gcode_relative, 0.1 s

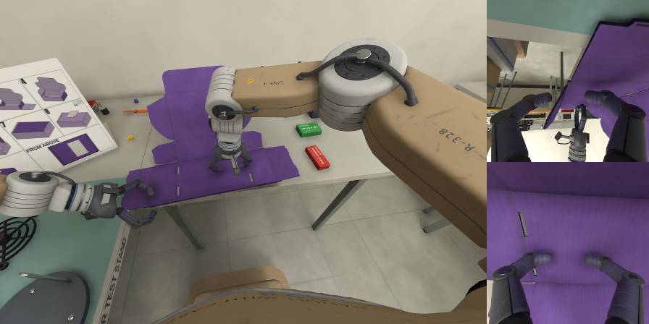R 463 -22 802, 16 2 -99, -8 100 1, 43, tips 0 -30 130, 0 30 130. L 364 200 814, 16 -69 -71, 98 22 1, 46, tips 0 32 130, 0 -31 131. Base. Head -9 50. Camera 104 -9 1274, 63 -10 -77, -15 -99 0

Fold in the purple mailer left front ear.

T1 G91 G1 X0.0 Y0.0 Z0.0 A0.0 B0.0 C0.0 S50.5
T2 G91 G1 X7.2 Y1.8 Z4.6 A0.2 B-0.2 C-0.1 S46.4
